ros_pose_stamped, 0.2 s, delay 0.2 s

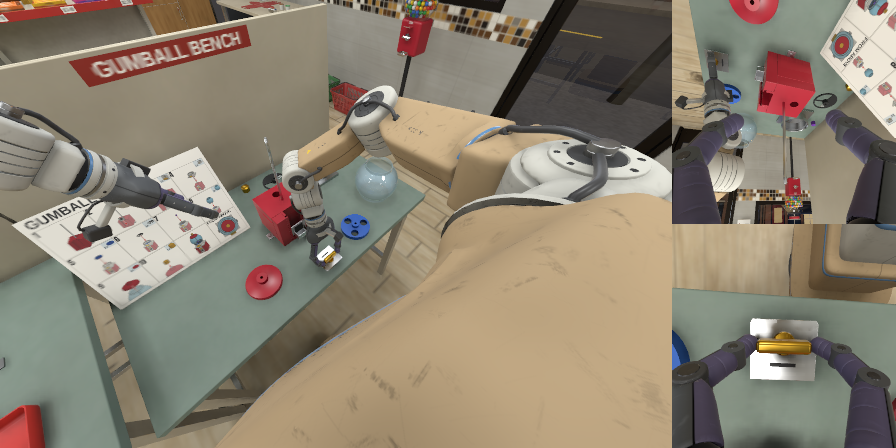R 327 -279 40, -31 -1 -95, -2 100 0, 47, tips 0 -32 146, 0 32 147. L 475 -59 334, 16 -47 -87, 94 34 0, 76, tips 0 47 146, 0 -45 147. Base. Head -44 53. Camera 72 -53 665, 43 -42 -80, -70 -71 0
right_pose: {position: {x: 0.3272, y: -0.2786, z: 0.0402}, orientation: {x: 0.011, y: -0.988, z: 0.002, w: 0.155}}
right_gripper: {position: 0.0472}
right_thumb: {thumb_x: 0.0000, thumb_y: -0.0321, thumb_z: 0.1459}
right_index: {index_x: 0.0000, index_y: 0.0317, index_z: 0.1465}
left_pose: {position: {x: 0.4747, y: -0.0591, z: 0.3337}, orientation: {x: 0.556, y: 0.790, z: -0.150, w: 0.210}}
left_gripper: {position: 0.0758}
left_thumb: {thumb_x: 0.0000, thumb_y: 0.0470, thumb_z: 0.1465}
left_index: {index_x: 0.0000, index_y: -0.0454, index_z: 0.1469}
base: {forward: 0.0000, left: 0.0000, turn_left: 0.000}
head: {pan: -0.776, tilt: 0.926}

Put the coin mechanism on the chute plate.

right_pose: {position: {x: 0.3276, y: -0.2784, z: 0.0547}, orientation: {x: 0.011, y: -0.988, z: 0.002, w: 0.155}}
right_gripper: {position: 0.0285}
right_thumb: {thumb_x: 0.0000, thumb_y: -0.0056, thumb_z: 0.1368}
right_index: {index_x: 0.0000, index_y: -0.0060, index_z: 0.1317}
left_pose: {position: {x: 0.4748, y: -0.0590, z: 0.3337}, orientation: {x: 0.556, y: 0.790, z: -0.150, w: 0.209}}
left_gripper: {position: 0.0762}
left_thumb: {thumb_x: 0.0000, thumb_y: 0.0472, thumb_z: 0.1465}
left_index: {index_x: 0.0000, index_y: -0.0457, index_z: 0.1469}
